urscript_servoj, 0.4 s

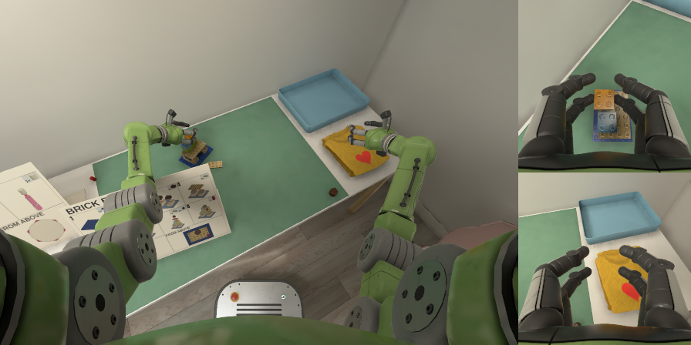R joints 30 -13 66 41 62 -67 50, 646 -358 222, 79 21 -57, 26 -97 0, 42, tips 19 -29 147, 18 29 146, -18 29 147, -18 -29 147. L joints 21 32 7 41 63 -65 37, 725 286 119, 64 -38 -67, -52 -85 0, 26, tips 18 21 147, 18 -21 146, -18 -22 147, -18 21 147. Torso joints 802. Base. Head 0 60. Camera 101 0 869, 50 0 -87, 0 -100 0
servoj([0.5293, -0.2338, 1.1435, 0.7138, 1.0873, -1.1642, 0.8751]) # right
rq_move(169) # right
set_thumb([0.019, -0.029, 0.147]) # right
set_index([0.018, 0.029, 0.146]) # right
set_middle([-0.018, 0.029, 0.147]) # right
set_ring([-0.018, -0.029, 0.147]) # right
servoj([0.3667, 0.5567, 0.1308, 0.7110, 1.1020, -1.1383, 0.6455]) # left
rq_move(203) # left
set_thumb([0.018, 0.021, 0.147]) # left
set_index([0.018, -0.021, 0.146]) # left
set_middle([-0.018, -0.022, 0.147]) # left
set_ring([-0.018, 0.021, 0.147]) # left
set_torso([0.802])
set_base([0.000, 0.000, 0.0000])
set_head([0.0012, 1.0472])

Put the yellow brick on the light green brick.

servoj([0.5292, -0.2329, 1.1430, 0.7132, 1.0875, -1.1641, 0.8749]) # right
set_thumb([0.019, -0.030, 0.147]) # right
set_index([0.018, 0.029, 0.147]) # right
set_middle([-0.018, 0.029, 0.146]) # right
servoj([0.3656, 0.5578, 0.1283, 0.7088, 1.0984, -1.1324, 0.6436]) # left
rq_move(202) # left
set_thumb([0.018, 0.021, 0.146]) # left
set_index([0.018, -0.021, 0.147]) # left
set_middle([-0.018, -0.011, 0.144]) # left
set_ring([-0.018, 0.012, 0.144]) # left
set_base([0.000, 0.000, -0.0001])
